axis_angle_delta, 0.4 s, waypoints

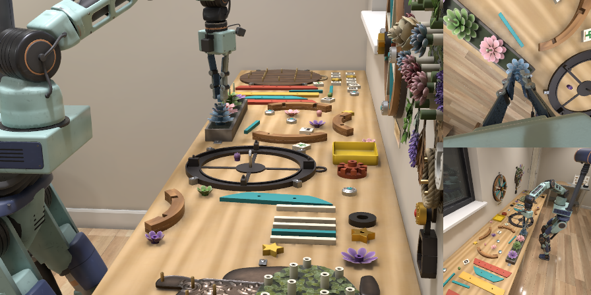R 337 616 936, 3 5 -100, 82 -57 0, 16. Base. Camera 645 -1358 1368, -15 95 -29, 99 15 -3

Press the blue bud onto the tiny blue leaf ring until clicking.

position: 0.0 0.0 -0.8; gripper: 1.0
base: 0.0 0.0 0.0
